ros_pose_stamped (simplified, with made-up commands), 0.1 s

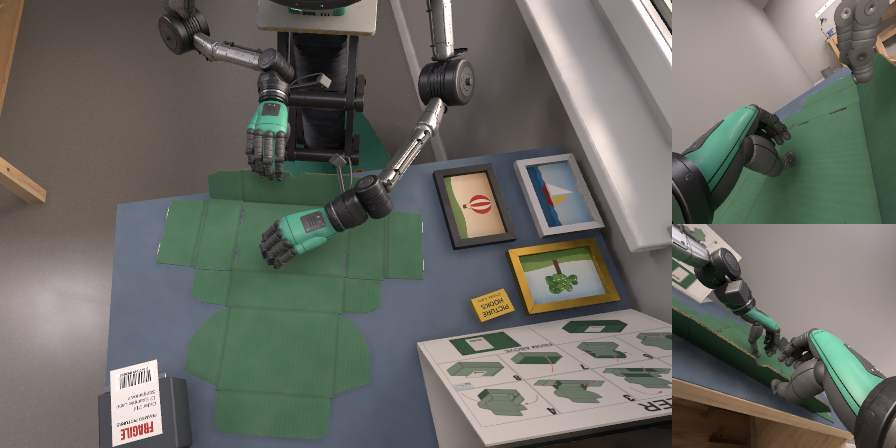R 448 -41 884, 70 2 -71, 71 3 70, 30, tips 15 24 124, 21 70 126, 4 70 125, -12 70 122, -28 72 109. L 602 -27 845, 24 -49 -84, -37 75 -54, 19, tips 15 -30 123, 21 -64 125, 4 -64 125, -12 -65 122, -28 -67 109. Base. Camera 881 112 1626, -40 -3 -92, -8 100 0
right_pose: {position: {x: 0.4481, y: -0.0409, z: 0.8837}, orientation: {x: 0.641, y: 0.667, z: 0.272, w: 0.266}}
right_gripper: {position: 0.0304}
right_thumb: {thumb_x: 0.0147, thumb_y: 0.0243, thumb_z: 0.1242}
right_index: {index_x: 0.0210, index_y: 0.0697, index_z: 0.1258}
right_middle: {middle_x: 0.0042, middle_y: 0.0695, middle_z: 0.1255}
right_ring: {ring_x: -0.0125, ring_y: 0.0698, ring_z: 0.1215}
right_little: {little_x: -0.0276, little_y: 0.0715, little_z: 0.1094}
left_pose: {position: {x: 0.6015, y: -0.0273, z: 0.8451}, orientation: {x: -0.218, y: 0.934, z: -0.277, w: 0.063}}
left_gripper: {position: 0.0189}
left_thumb: {thumb_x: 0.0154, thumb_y: -0.0304, thumb_z: 0.1234}
left_index: {index_x: 0.0214, index_y: -0.0644, index_z: 0.1250}
left_middle: {middle_x: 0.0041, middle_y: -0.0643, middle_z: 0.1251}
left_ring: {ring_x: -0.0123, ring_y: -0.0647, ring_z: 0.1217}
left_little: {little_x: -0.0276, little_y: -0.0670, little_z: 0.1093}
base: {forward: 0.0000, left: 0.0000, turn_left: 0.000}

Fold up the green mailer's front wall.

right_pose: {position: {x: 0.4683, y: -0.0405, z: 0.8822}, orientation: {x: 0.644, y: 0.669, z: 0.268, w: 0.258}}
right_gripper: {position: 0.0301}
right_thumb: {thumb_x: 0.0148, thumb_y: 0.0242, thumb_z: 0.1242}
right_middle: {middle_x: 0.0042, middle_y: 0.0689, middle_z: 0.1254}
right_little: {little_x: -0.0276, little_y: 0.0716, little_z: 0.1094}
left_pose: {position: {x: 0.6001, y: -0.0254, z: 0.8348}, orientation: {x: -0.217, y: 0.936, z: -0.272, w: 0.060}}
left_gripper: {position: 0.0430}
left_thumb: {thumb_x: 0.0163, thumb_y: -0.0062, thumb_z: 0.1255}
left_middle: {middle_x: 0.0040, middle_y: -0.0638, middle_z: 0.1250}
left_ring: {ring_x: -0.0124, ring_y: -0.0649, ring_z: 0.1217}
left_little: {little_x: -0.0275, little_y: -0.0667, little_z: 0.1093}
base: {forward: 0.0000, left: 0.0002, turn_left: 0.000}
